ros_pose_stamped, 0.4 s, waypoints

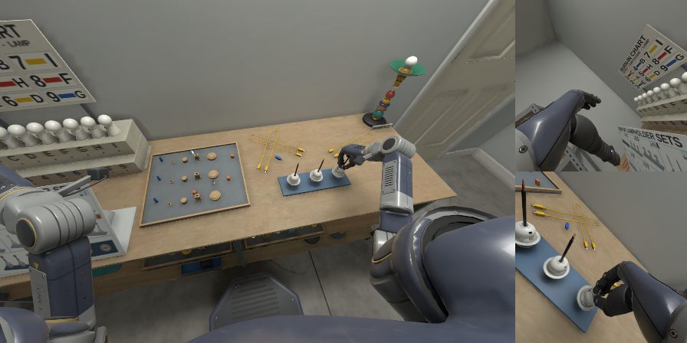R 503 -469 99, 0 0 -100, 98 20 0, 2, tips 15 39 124, 24 54 125, 6 58 126, -10 40 61, -21 40 55. L 397 457 393, 34 71 -62, -45 -46 -77, 96, tips 15 12 123, 21 -106 124, 4 -106 125, -13 -107 122, -28 -104 102. Base. Head -11 54. Camera 104 -15 711, 58 -12 -81, -20 -98 0
right_pose: {position: {x: 0.5027, y: -0.4689, z: 0.0993}, orientation: {x: -0.631, y: -0.776, z: 0.003, w: 0.000}}
right_gripper: {position: 0.0019}
right_thumb: {thumb_x: 0.0151, thumb_y: 0.0386, thumb_z: 0.1235}
right_index: {index_x: 0.0237, index_y: 0.0535, index_z: 0.1249}
right_middle: {middle_x: 0.0057, middle_y: 0.0576, middle_z: 0.1255}
right_ring: {ring_x: -0.0095, ring_y: 0.0398, ring_z: 0.0606}
right_little: {little_x: -0.0210, little_y: 0.0396, little_z: 0.0549}
left_pose: {position: {x: 0.3972, y: 0.4573, z: 0.3927}, orientation: {x: -0.852, y: 0.291, z: -0.049, w: 0.433}}
left_gripper: {position: 0.0960}
left_thumb: {thumb_x: 0.0150, thumb_y: 0.0120, thumb_z: 0.1231}
left_index: {index_x: 0.0211, index_y: -0.1057, index_z: 0.1242}
left_middle: {middle_x: 0.0040, middle_y: -0.1062, middle_z: 0.1253}
left_ring: {ring_x: -0.0125, ring_y: -0.1069, ring_z: 0.1215}
left_little: {little_x: -0.0281, little_y: -0.1044, little_z: 0.1022}
base: {forward: 0.0000, left: 0.0000, turn_left: 0.000}
head: {pan: -0.197, tilt: 0.936}

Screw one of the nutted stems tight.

right_pose: {position: {x: 0.5034, y: -0.4686, z: 0.0988}, orientation: {x: -0.902, y: -0.432, z: 0.004, w: 0.001}}
right_gripper: {position: 0.0000}
right_thumb: {thumb_x: 0.0163, thumb_y: 0.0471, thumb_z: 0.1206}
right_index: {index_x: 0.0226, index_y: 0.0497, index_z: 0.1236}
right_middle: {middle_x: 0.0058, middle_y: 0.0506, middle_z: 0.1226}
right_ring: {ring_x: -0.0095, ring_y: 0.0408, ring_z: 0.0574}
right_little: {little_x: -0.0211, little_y: 0.0406, little_z: 0.0523}
left_pose: {position: {x: 0.3980, y: 0.4570, z: 0.3925}, orientation: {x: -0.852, y: 0.292, z: -0.049, w: 0.432}}
